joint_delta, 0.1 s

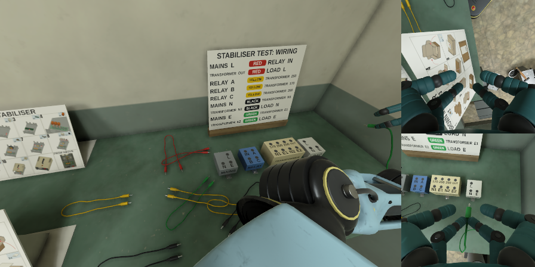R joints 122 137 -50 73 68 -114 41, -38 -733 325, 46 -25 -85, -48 -88 0, 33, tips 19 -24 109, 19 24 109, -19 7 128, -19 -10 130. L joints 132 62 -118 97 110 -98 -16, 459 331 331, 0 0 -100, -67 74 0, 32, tips 19 24 109, 19 -24 109, -19 -17 131, -19 16 131. Torso joints 772. Base. Head -46 44. Camera 108 -60 626, 51 -52 -69, -72 -70 0

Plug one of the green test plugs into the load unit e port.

R375441360392567516329500i500500500m500487493r500512494 L499500499501499501500501t500500500i500500500r500500500 T501 B500500500 E501500
